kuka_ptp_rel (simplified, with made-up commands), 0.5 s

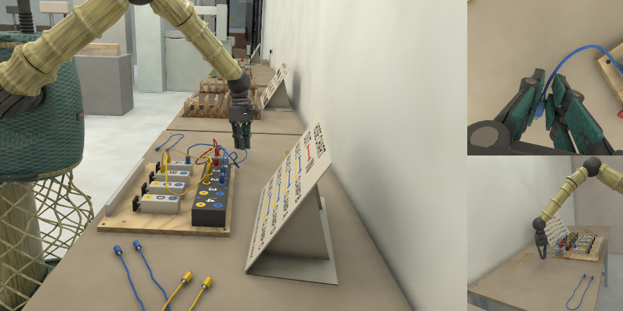R joints 131 -1 28 91 -39 -49 102, 800 -1 69, 8 -12 -99, -82 -57 0, 13. Torso joints 582. Base. Camera 747 -1374 501, 2 94 -33, 100 -1 3

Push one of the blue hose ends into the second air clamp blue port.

PTP_REL {A1 3.35, A2 4.42, A3 2.90, A4 11.11, A5 -16.43, A6 9.35, A7 -22.96}
GRIP(7.1)
